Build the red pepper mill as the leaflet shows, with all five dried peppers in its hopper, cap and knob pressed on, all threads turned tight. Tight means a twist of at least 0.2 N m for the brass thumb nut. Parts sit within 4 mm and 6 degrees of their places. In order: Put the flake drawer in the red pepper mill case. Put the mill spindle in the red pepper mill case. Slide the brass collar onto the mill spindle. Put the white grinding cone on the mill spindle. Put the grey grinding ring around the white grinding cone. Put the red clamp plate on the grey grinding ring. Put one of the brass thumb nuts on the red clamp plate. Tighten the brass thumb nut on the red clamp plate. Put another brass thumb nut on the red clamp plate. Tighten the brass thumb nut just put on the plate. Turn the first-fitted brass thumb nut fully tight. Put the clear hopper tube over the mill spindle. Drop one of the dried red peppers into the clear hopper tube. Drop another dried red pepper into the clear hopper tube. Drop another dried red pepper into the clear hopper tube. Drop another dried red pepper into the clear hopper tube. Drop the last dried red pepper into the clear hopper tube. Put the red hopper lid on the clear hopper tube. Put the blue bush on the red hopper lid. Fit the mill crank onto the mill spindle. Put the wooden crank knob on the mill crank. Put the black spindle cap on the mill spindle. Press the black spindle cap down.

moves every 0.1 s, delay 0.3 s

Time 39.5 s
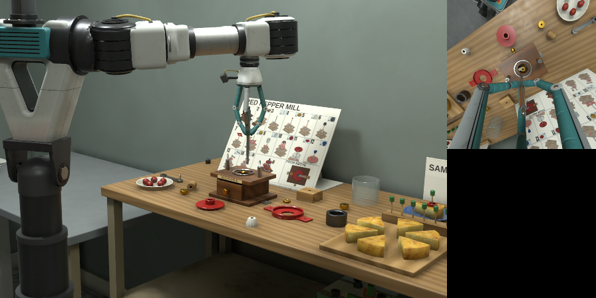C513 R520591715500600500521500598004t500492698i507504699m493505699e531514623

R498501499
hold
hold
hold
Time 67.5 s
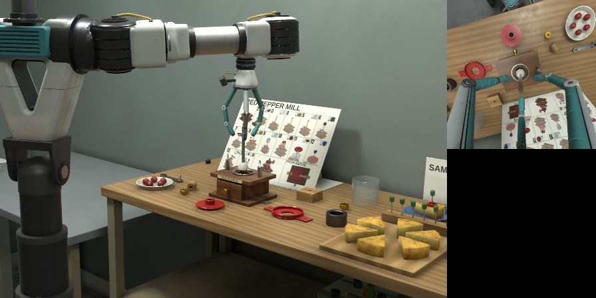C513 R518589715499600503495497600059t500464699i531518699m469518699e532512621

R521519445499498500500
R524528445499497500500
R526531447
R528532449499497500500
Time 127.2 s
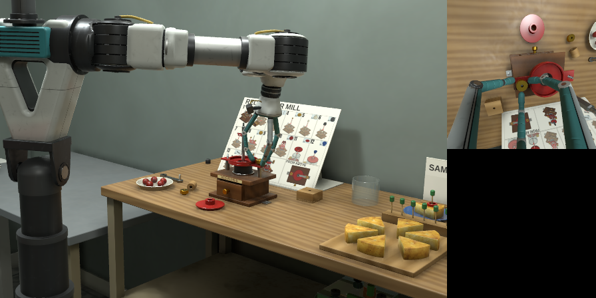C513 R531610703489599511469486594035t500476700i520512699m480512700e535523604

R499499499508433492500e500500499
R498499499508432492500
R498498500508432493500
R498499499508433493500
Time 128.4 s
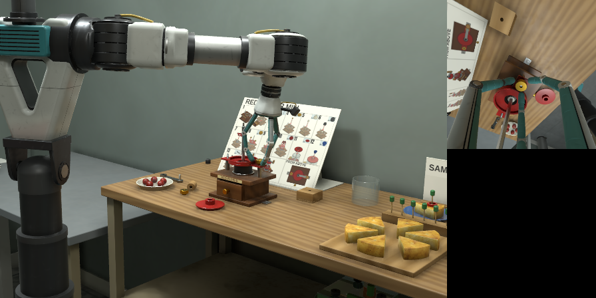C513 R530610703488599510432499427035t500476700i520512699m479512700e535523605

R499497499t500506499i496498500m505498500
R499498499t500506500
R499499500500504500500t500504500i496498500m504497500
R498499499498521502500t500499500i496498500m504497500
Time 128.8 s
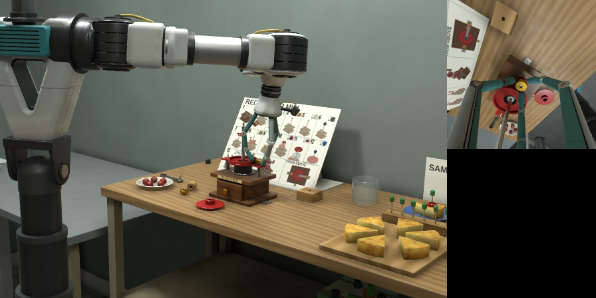C513 R530610703488599510433499426032t500478699i520511699m481511700e535523605

R498499499495541504500m500499500
R498499499494556506500t500505499i496498499m504496498e501497500
R499499500493563506500t500510498i492496497m509494496
R499499500493565507500t500507499i495497498m507495498
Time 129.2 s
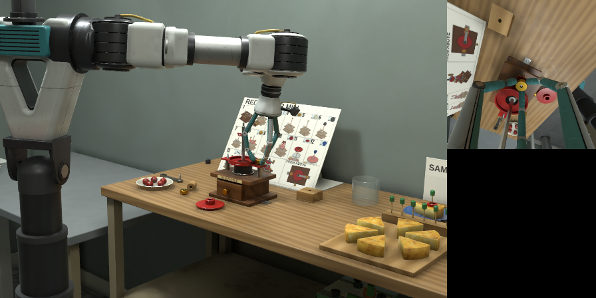C513 R530610703488599510424498435025t500481700i516509699m484510700e535523605

R499498499492566507500t500506498i493496497m508494497
R498498499492566507500i491496497m507492497
R498499499492566507500t500506498
R498498499492566507500
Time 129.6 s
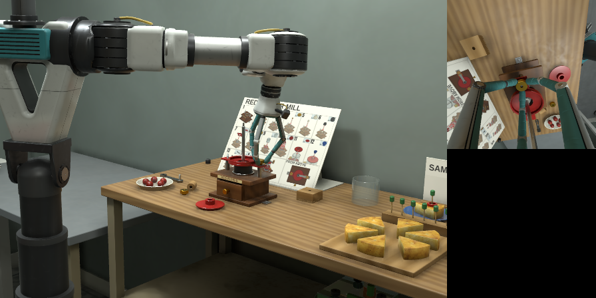C513 R531610703489599511401488500022t500483699i516508699m486511699e535522604

R499498499492566507500e500498500
R499498499493567507500
R499498499493567507500
R499498499493566507500i490497497m506493498
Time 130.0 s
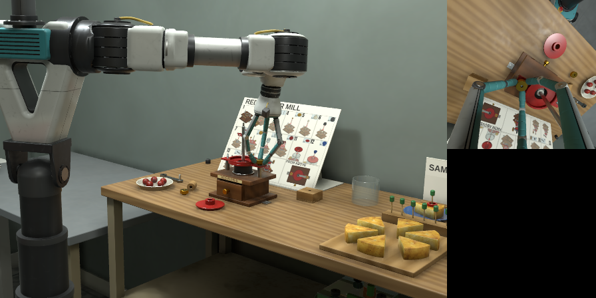C513 R530610703489599510430485569022t500483699i516508699m486510699e535523605

R499499499492566507500
R499499499492566507500
R499498499492566507500e500497501
R499498499493566507500
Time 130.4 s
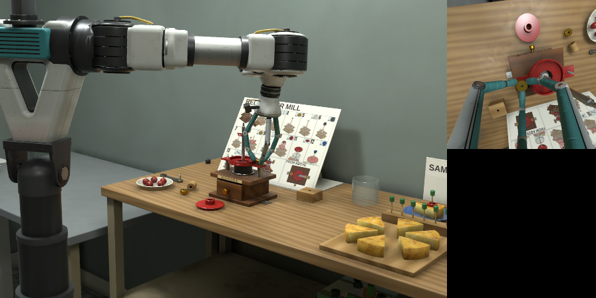C513 R530610703489599511498489599022t500483699i516509700m486510699e535523604

R499498499493566507500
R499498499493566507500t500507498i488497496m506494498
R499498499493566507500i489498496m506495498
R499498499493566507500
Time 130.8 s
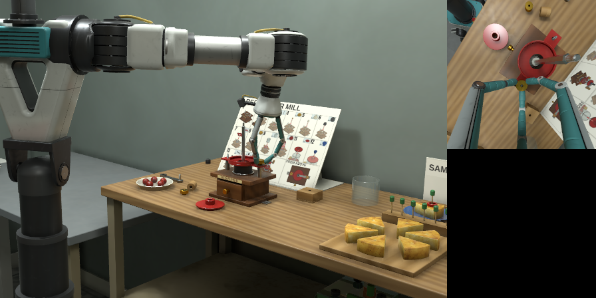C513 R530610703489599510567500574022t500483699i516508700m486510699e535522605

R499498499492567507500e500499501
R499498499492567507500
R499498499493566507500
R499498499493566507500t500509497i489497496m508495497
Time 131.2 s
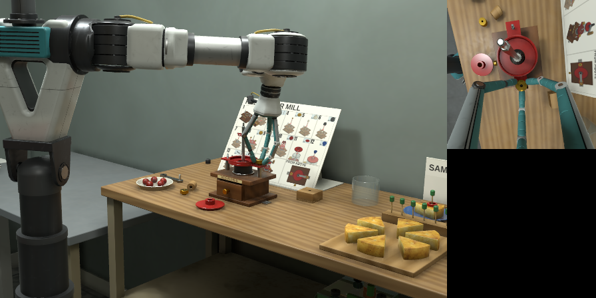C513 R530610703489599510599510507022t500482699i515508699m486509699e535523605

R499498498493563507500t500508498i491497497m507496498
R499498499495545505500t500507498
R498498499497525503500t500508498m508496498
Rm507496498
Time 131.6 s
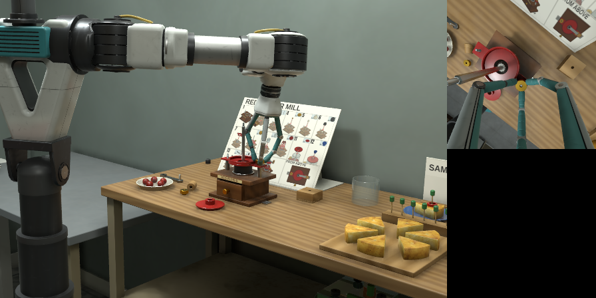C513 R531610703489599510576515436022t500482699i514508698m485509699e535523605

R498498499500503500500
hold
Ri492497498
hold
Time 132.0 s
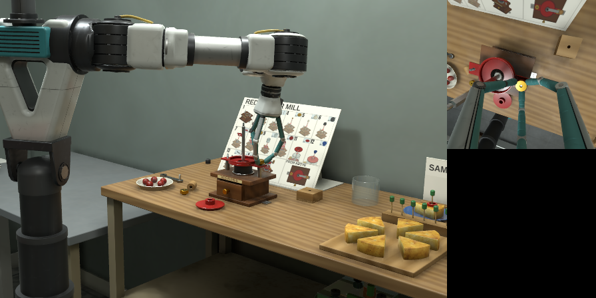C513 R531610704488599510552515416022t500482700i514508698m485510699e535523605

Rt500504499i496499499m504498499
R499497498t500500499i499500500m500500501
Rt500499500i501500500m499500500
R499498499t500498500i501501500m499501500
R498499499501489499500t500498500i502501500m498501499e500497501
R498499499504468497500t500498500i502502500m497502500
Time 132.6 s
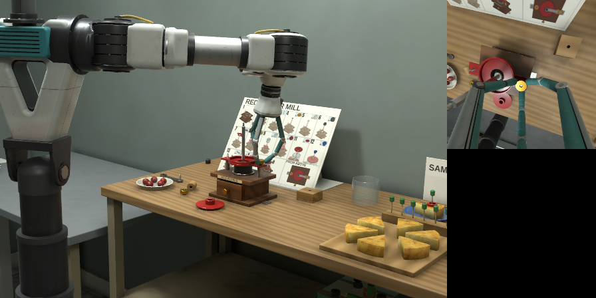C513 R531610703489599510552515416024t500481700i515509699m484510700e535523605

R498499500506449495500t500497500i502502500m497502500
R498499499507438493500t500497500i502501500
R498499499508435493500i502501501m498500500
R498499499508433493500i502501501e500500500
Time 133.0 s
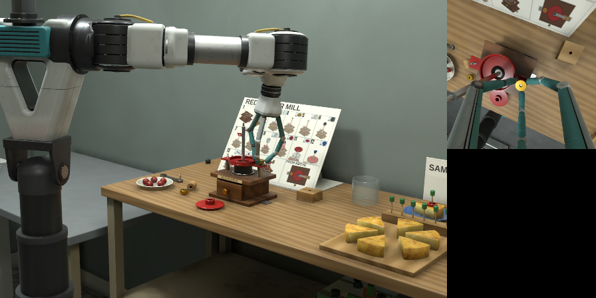C513 R531609703488599510568516428029t500479700i517510699m482511699e535522605

R499498499508433493500m499500500
R499498499508433493500
R499498500508433493500
R499499500508433493500i501500500
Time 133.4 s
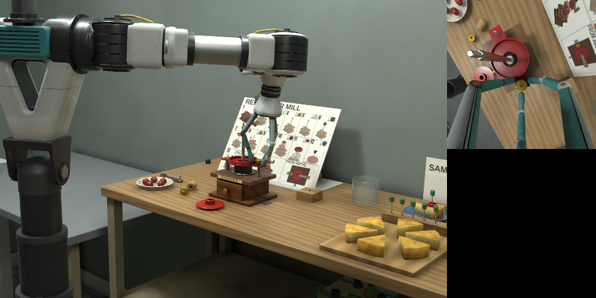C513 R530610703488599510599512495034t500476700i520512699m480512700e535523604

R498499499508433492500e500500501
R498499499508432492500
R498498499508432493500
R498499499508433493500
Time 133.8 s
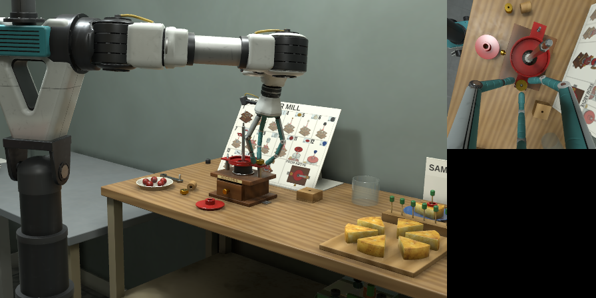C513 R531610703488599511575502566035t500476700i520512700m479512700e535523604

R499499499508433493500e500500501
R499498499508433492500
R499498499508433492500
R498498499508433492500
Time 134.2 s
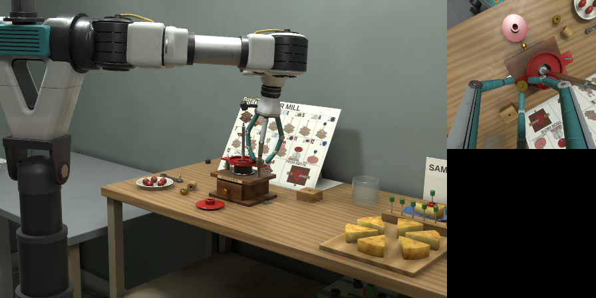C513 R530610703488599511507490599035t500476700i520512699m479512700e535523604

R498499499507433493500e500500502
R498499499507432493500
R498499499508432493500
R499498500508432493500
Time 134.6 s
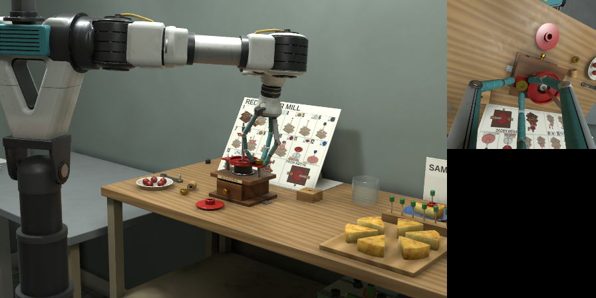C513 R531610703489599511436484575035t500476700i521512700m479512700e535523604

R499499499508433492500e500500501
R499498499508433492500
R498498499508433492500
R498498499508433493500
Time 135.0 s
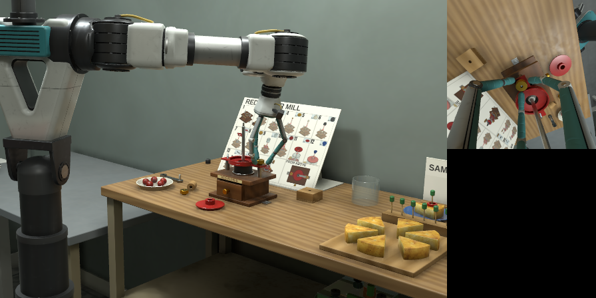C513 R531610703488599510401487507035t500476700i521512700m479512699e535523604

R498499499507444494500
R499499499504465496500
R499499499
hold
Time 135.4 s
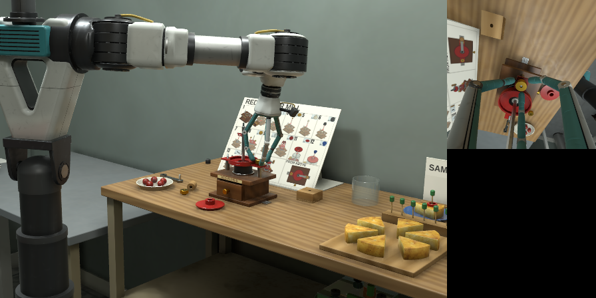C513 R530610703488599510423498436035t500476700i521512700m480512699e535523604

hold
hold
R498498499t500503500i497499500m502499500
R498497499t500506500i495498500m504498500
